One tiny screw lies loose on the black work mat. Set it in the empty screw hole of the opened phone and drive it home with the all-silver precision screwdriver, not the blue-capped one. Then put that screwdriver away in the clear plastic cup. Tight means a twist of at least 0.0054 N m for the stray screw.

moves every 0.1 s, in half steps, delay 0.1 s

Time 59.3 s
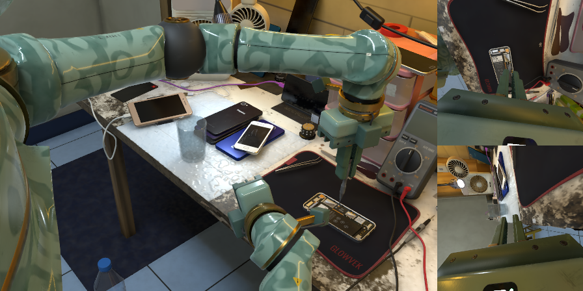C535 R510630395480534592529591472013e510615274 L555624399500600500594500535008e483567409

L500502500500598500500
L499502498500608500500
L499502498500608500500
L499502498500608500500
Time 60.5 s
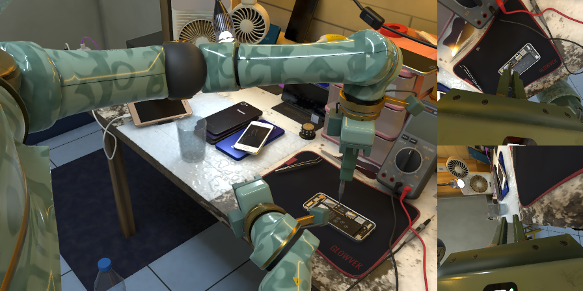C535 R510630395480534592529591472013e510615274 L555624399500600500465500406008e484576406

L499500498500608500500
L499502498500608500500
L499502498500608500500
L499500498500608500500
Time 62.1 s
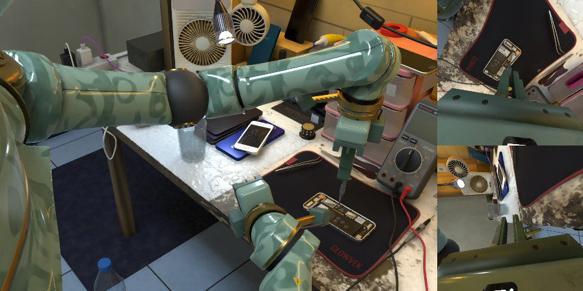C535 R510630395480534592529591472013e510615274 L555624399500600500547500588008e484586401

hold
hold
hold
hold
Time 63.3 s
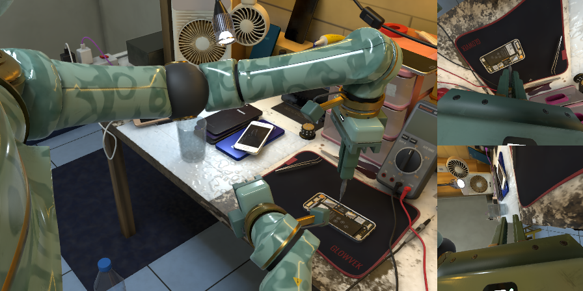C535 R510630395480534592529591472013e510615274 L555623399500600500483500599008e484583403

L501498497502394499500
L501498497502394499500
L499498498500394500500
L499498498499392498500
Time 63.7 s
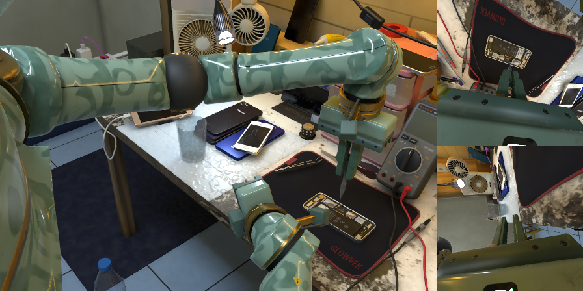C535 R510630395480534592529591472013e510615274 L555623399500600500417500556008e484580404

L502498499500392500500
L500498500500394500500
L502498499500394500500e501492502
L500498500500394500500
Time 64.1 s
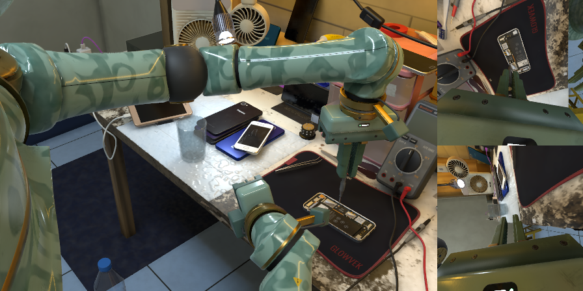C535 R510630395480534592529591472013e510615274 L555623399500600500403500478008e484577406

L500498500500394500500
L501498502500394500500
L501498502500392500500
L498498501500392500500
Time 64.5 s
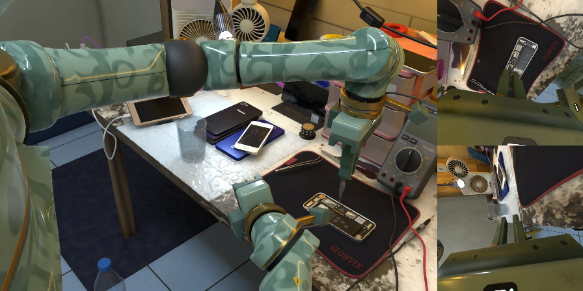C535 R510630395480534592529591472013e510615274 L556623399500600500449500414008e484574406

L498498501500394500500
L500498500500394500500
L499496498502394499500
L497498499501394497500
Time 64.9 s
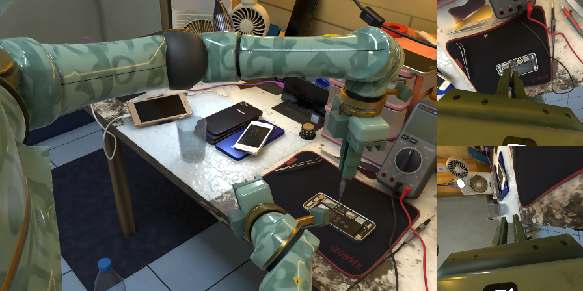C535 R510630395480534592529591472013e510615274 L556623399500600500528500404008e484571407

L497498502499394498500
L498498501498394501500
L497498499500392500500
L496498498502392499500
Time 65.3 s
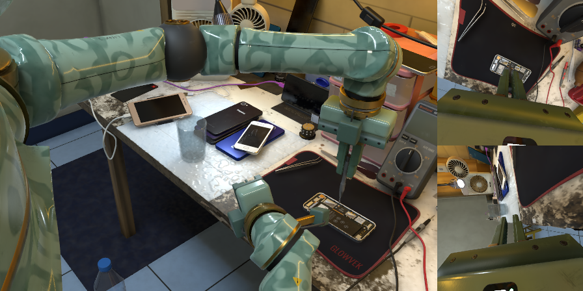C535 R510630395480534592529591472013e510615274 L555623399500600500589500454008e484568408

L498498501500394500500
L498498501499402498500
L497502499499438498500
hold
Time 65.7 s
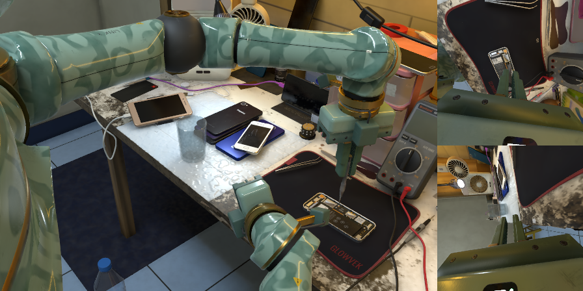C535 R510630395480534592529591472013e510615274 L555624399500600500597500526008e483565409

hold
L501498497501500502500
hold
hold
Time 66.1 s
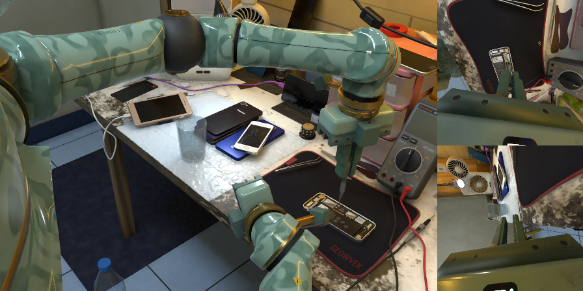C535 R510630395480534592529591472013e510615274 L555624399500600500595500530008e483565409

L500500500
hold
hold
L499500498
L499504498
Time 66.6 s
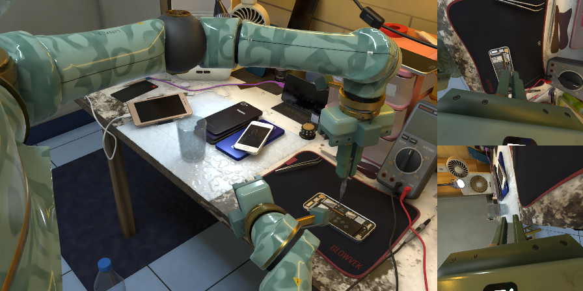C535 R510630395480534592529591472013e510615274 L555624399500600500595500530008e484565409

hold
L500502500500508500500
L500502500500546500500
L500502500500586500500
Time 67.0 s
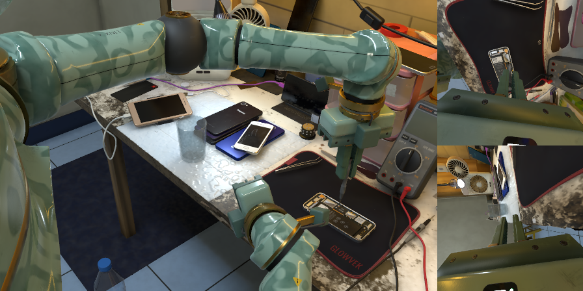C535 R510630395480534592529591472013e510615274 L555624399499600500597501523008e484565409

L500500500500604500500
L501500497500608500500
L501502497500608500500
L499502498500608500500
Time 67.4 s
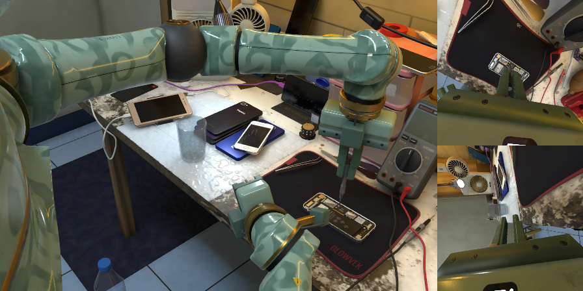C535 R510630395480534592529591472013e510615274 L555624399500600500585500448008e484568408

L499502498500608500500
L499502498500608500500
L499500498500606500500
L499500498500606500500
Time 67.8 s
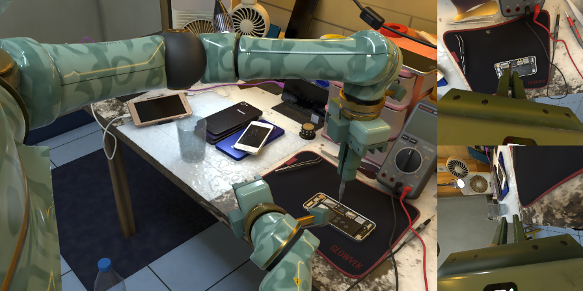C535 R510630395480534592529591472013e510615274 L555624399500600500520500402008e484571408

L500502500500608500500
L499502498500608500500
L501502497501608502500
L501500497501608502500
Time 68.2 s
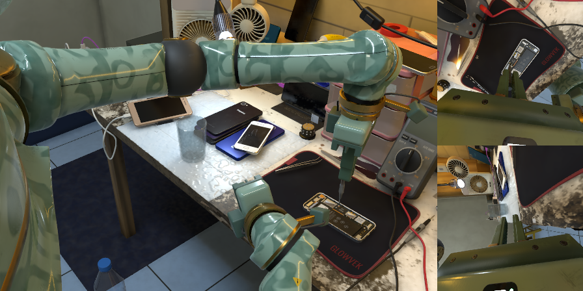C535 R510630395480534592529591472013e510615274 L555624398500600500443500418008e484574407

L499502498500608500500
L497502499499608498500
L496500500499608498500
L497500499500608500500
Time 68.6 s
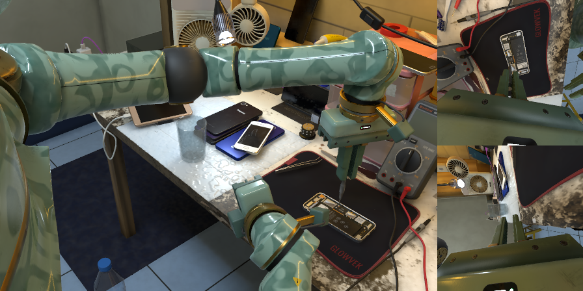C535 R510630395480534592529591472013e510615274 L555624398500600500401500486008e484577405

L498502501500606500500
L498502501500608500500
L498502501500608500500
L498500501500608500500
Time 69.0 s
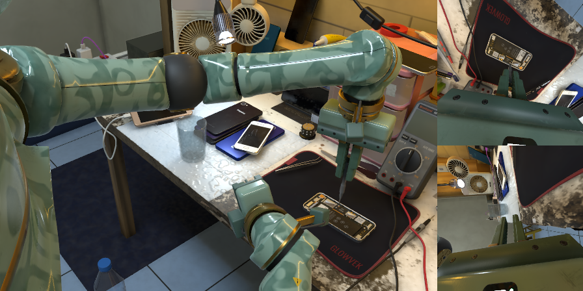C535 R510630395480534592529591472013e510615274 L555624399500600500422500563008e484580404

L498500501500608500500
L498502501500608500500
L498502501500606500500
L498500501500606500500
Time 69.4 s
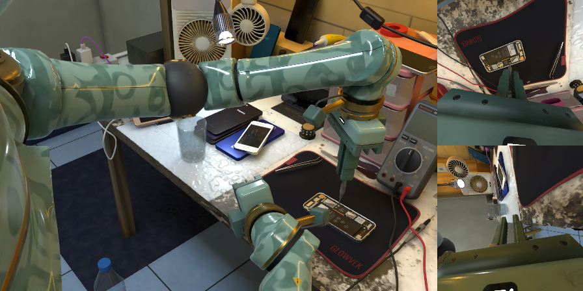C535 R510630395480534592529591472013e510615274 L555624399500600500493500600008e484582403

L498500501500608500500
L498502501500600500500
L498502501500562500500
L498500501500522500500
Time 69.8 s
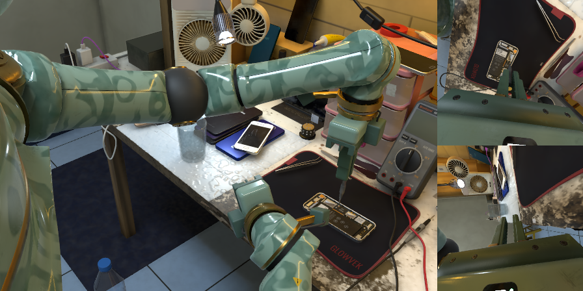C535 R510630395480534592529591472013e510615274 L555624399500600500562500578008e484585402

hold
hold
hold
L499496498
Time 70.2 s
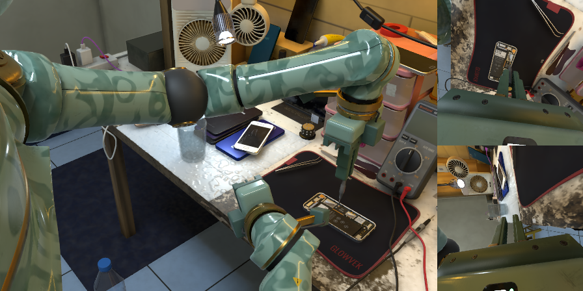C535 R510630395480534592529591472013e510615274 L555624399501600500566500575008e484585402

L498494501500492500500
L500494500500454500500
L499496498500412500500
L498498497500394500500
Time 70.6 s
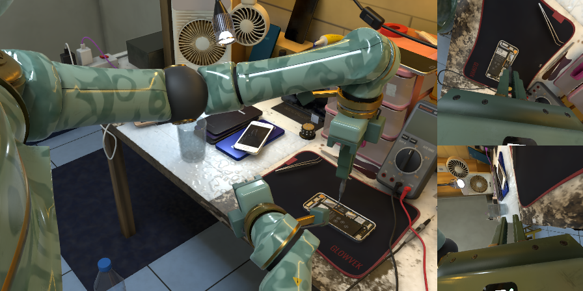C535 R510630395480534592529591472013e510615274 L555624399500600500546500589008e484584402

L501498497500392500500
L501498497500390500500
L501498497500390500500
L501498497500390500500
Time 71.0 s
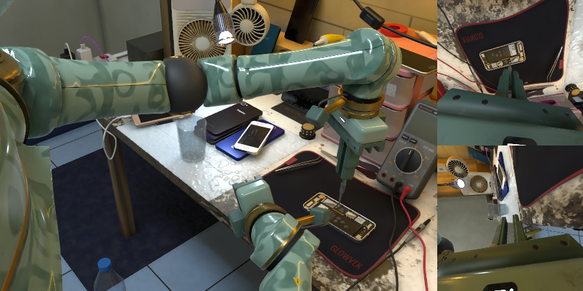C535 R510630395480534592529591472013e510615274 L555624399500600500465500594008e484581404

L499498498500390500500
L499498498502390499500
L501498497502390499500
L502498499500390500500
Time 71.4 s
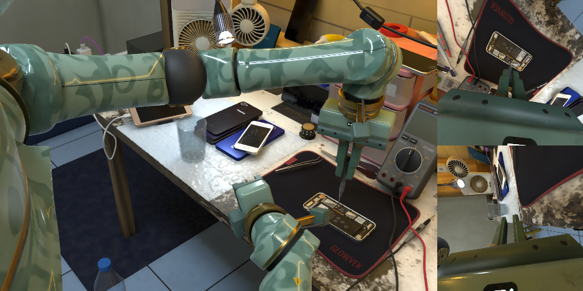C535 R510630395480534592529591472013e510615274 L555624398500600500407500537008e483578406

L502498499500392500500
L501498502500392500500
L499496503499390498500
L498498501499390498500
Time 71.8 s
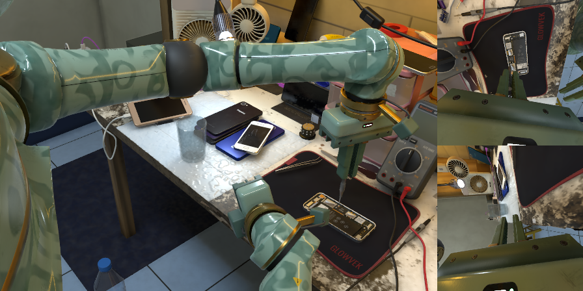C535 R510630395480534592529591472013e510615274 L555624399500600500410500456008e484575406

L500498500500390500500
L500498500500390500500
L500498500500390500500
L500498500500390500500
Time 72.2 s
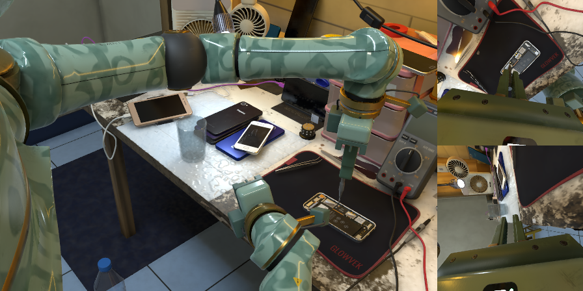C535 R510630395480534592529591472013e510615274 L555624399500600500472500404008e484572408

L498498501500390500500
L498498501500390500500
L497498502499390498500
L498498501499390498500
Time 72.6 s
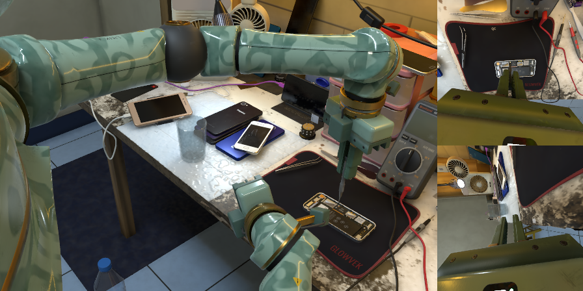C535 R510630395480534592529591472013e510615274 L555624399500600500553500415008e484568408

L499498498500390500500
L499498498500392500500
L497498499500392500500
L497498499500390500500
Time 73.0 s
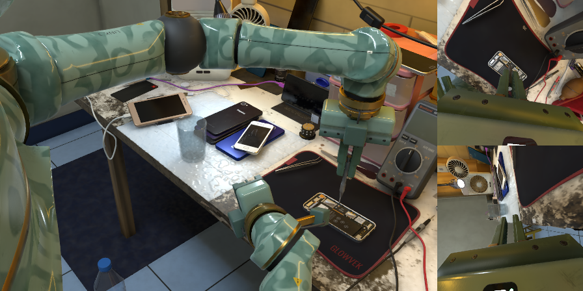C535 R510630395480534592529591472013e510615274 L555624399500600500598500482008e483565409

L497500499500398500500
L499500498500436500500
L500500500
L499500498502496499500
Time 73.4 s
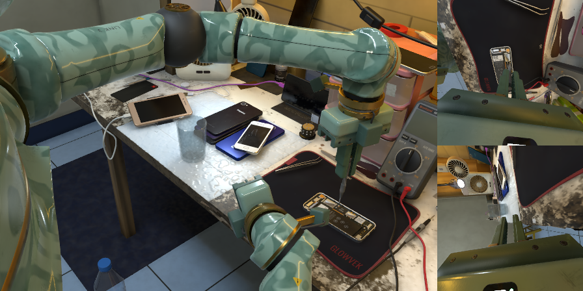C535 R510630395480534592529591472013e510615274 L555624399500600500592501540008e483563409

hold
hold
hold
L499500498
L499502498
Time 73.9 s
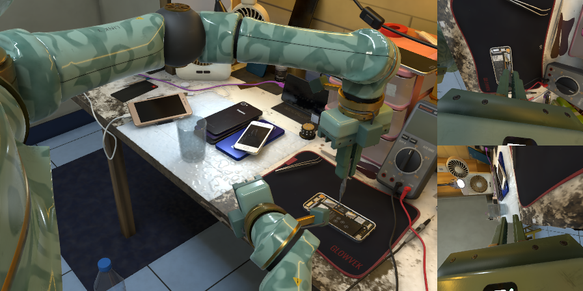C535 R510630395480534592529591472013e510615274 L555624399500600500591500541008e483563410

L499504498
hold
L500502500500524500500
L500502500500568500500
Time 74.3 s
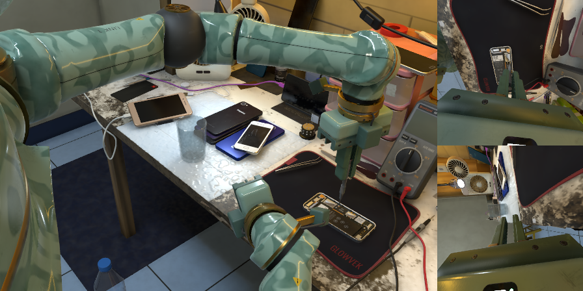C535 R510630395480534592529591472013e510615274 L555625399500600500592500539008e483563409

L500502500500598500500
L503500501498608501500
L502500499498608501500
L501502497500608500500
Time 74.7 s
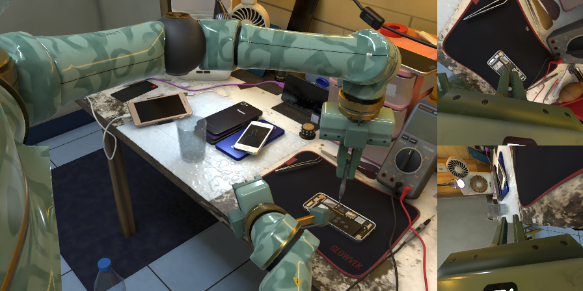C535 R510630395480534592529591472013e510615274 L555624399500600500595500468008e483566409

L498500497502608499500
L499500498500608500500
L500502500501608502500
L502502499501608502500
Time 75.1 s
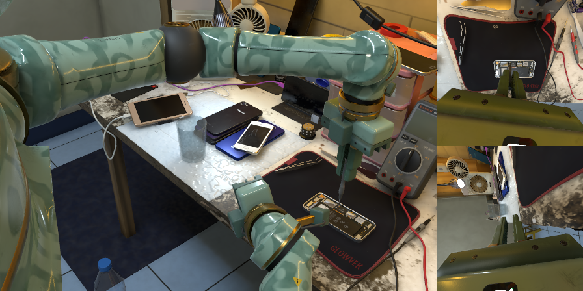C535 R510630395480534592529591472013e510615274 L555624399500600500541500409008e483569408

L500500500500608500500
L499500498500608500500
L499502498500608500500
L499502498500608500500
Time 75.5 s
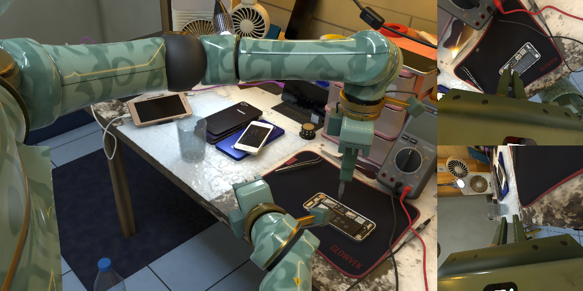C535 R510630395480534592529591472013e510615274 L555624399500600500461500408008e484572407

L499502498500608500500
L499500498500608500500
L499500498500606500500
L499502498500606500500
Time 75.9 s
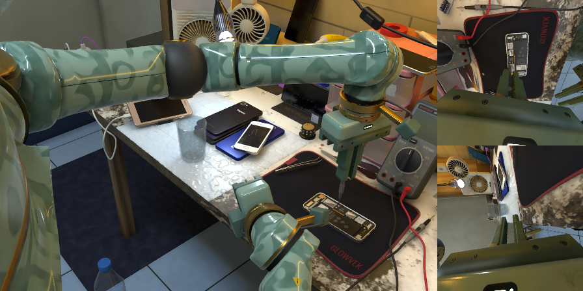C535 R510630395480534592529591472013e510615274 L555624398500600500406500465008e484575406

L497502499500608500500
L497502499500608500500
L497502499500608500500
L498502501498608501500
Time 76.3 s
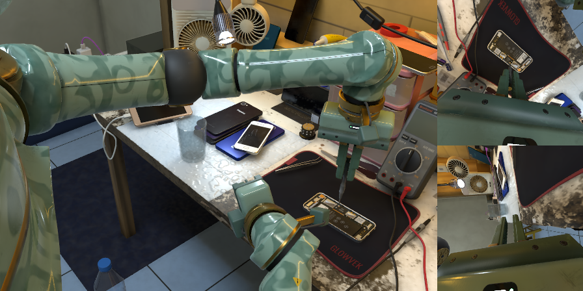C535 R510630395480534592529591472013e510615274 L555624398500600500410500544008e484578405

L498500501498608501500
L497500499500608500500
L498502501500608500500
L498500501500608500500
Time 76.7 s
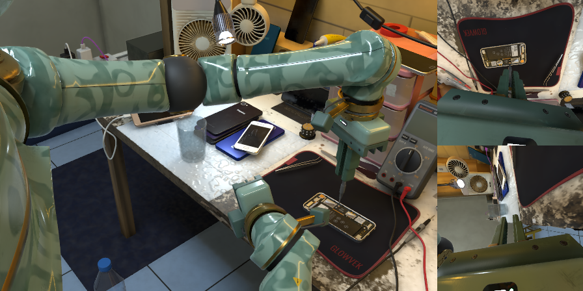C535 R510630395480534592529591472013e510615274 L555624399500600500472500596008e484581404

L498500501500608500500
L498502501500608500500
L498502501500582500500
L498500501498540501500
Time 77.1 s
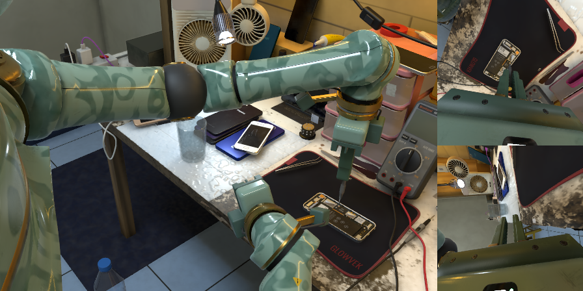C535 R510630395480534592529591472013e510615274 L554624399501600500548499587008e484583403

L500500500499510503500
hold
L500502500
hold
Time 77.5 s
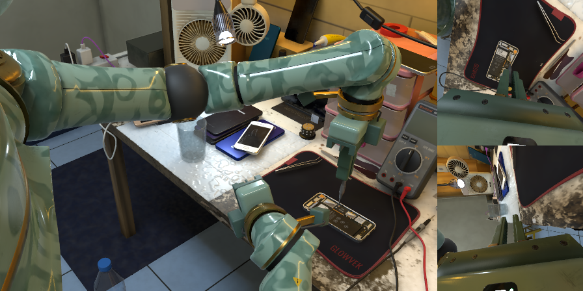C535 R510630395480534592529591472013e510615274 L555624399500600500557500582008e484584402

hold
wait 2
L500496500
L500494500500492500500
L499494498500454500500
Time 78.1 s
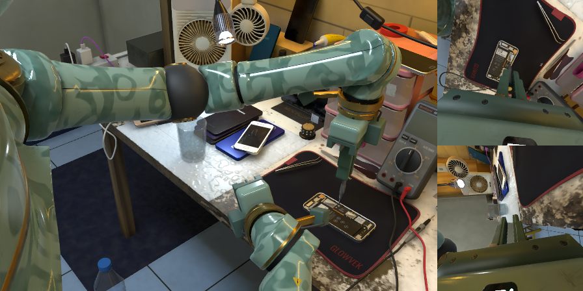C535 R510630395480534592529591472013e510615274 L555624399500600500556500583008e484583402

L498496497502414499500
L499496498502396499500
L500498500500394500500
L499498498499394498500
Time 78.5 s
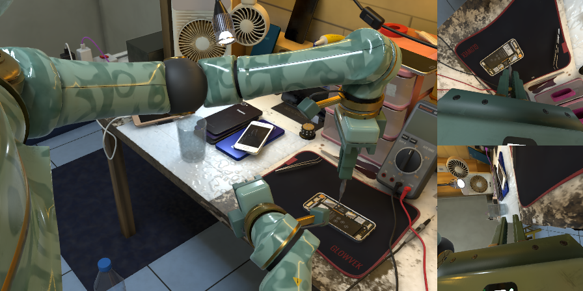C535 R510630395480534592529591472013e510615274 L555624399500600500496500600008e484581404

L501498497500394500500
L501498497500394500500
L501498497500394500500
L500498500500394500500
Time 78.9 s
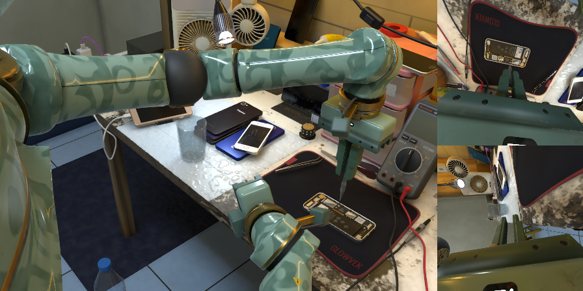C535 R510630395480534592529591472013e510615274 L555624399500600500425500566008e484578405

L502498499500394500500
L501498497500394500500
L499498498502394499500
L500498500502392499500
